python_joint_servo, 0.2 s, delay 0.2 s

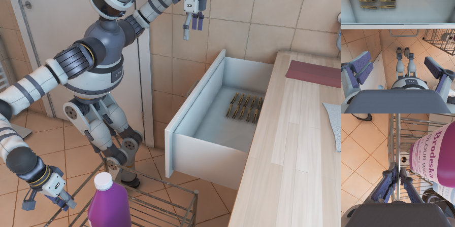R joints 146 118 62 94 -87 -86 -111, 241 -555 24, 19 24 -95, 98 -2 19, 9. L joints 159 24 82 81 -51 -106 60, 394 102 368, 0 0 -100, 0 -100 0, 120. Torso joints 366. Camera 741 -917 739, -32 75 -58, 92 40 0
right.servo_j([2.544, 2.061, 1.077, 1.635, -1.522, -1.496, -1.944])
right.gripper.move(0.009)
left.servo_j([2.769, 0.414, 1.428, 1.422, -0.887, -1.844, 1.053])
left.gripper.move(0.120)
torso.move(0.366)

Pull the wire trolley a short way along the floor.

right.servo_j([2.437, 2.321, 1.254, 1.746, -1.545, -1.602, -2.073])
right.gripper.move(0.000)
left.servo_j([2.770, 0.416, 1.428, 1.426, -0.887, -1.842, 1.055])
